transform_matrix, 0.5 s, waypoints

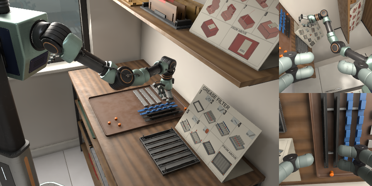R 506 -590 138, 5 -1 -100, 68 73 3, 33, tips 0 -26 129, 12 24 130, -12 24 130. L 357 46 359, 6 -100 -2, -38 -4 92, 33, tips 0 26 129, 12 -24 130, -12 -25 131. Base. Camera -721 -909 974, 79 31 -53, 38 -93 2
right matrix: -0.730 0.681 0.053 0.506 0.682 0.732 -0.008 -0.590 -0.044 0.030 -0.999 0.138; gripper: 0.033; thumb: 0.000 -0.026 0.129; index: 0.012 0.024 0.130; middle: -0.012 0.024 0.130
left matrix: 0.922 -0.384 0.057 0.357 0.046 -0.038 -0.998 0.046 0.385 0.923 -0.018 0.359; gripper: 0.033; thumb: 0.000 0.026 0.129; index: 0.012 -0.024 0.130; middle: -0.012 -0.025 0.131
base: 0.000 0.000 0.000

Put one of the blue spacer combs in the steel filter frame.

right matrix: -0.714 0.699 0.024 0.577 0.700 0.714 0.021 -0.523 -0.003 0.032 -0.999 0.177; thumb: 0.000 -0.026 0.130
left matrix: 0.921 -0.385 0.057 0.356 0.046 -0.038 -0.998 0.047 0.386 0.922 -0.018 0.359; middle: -0.012 -0.025 0.130
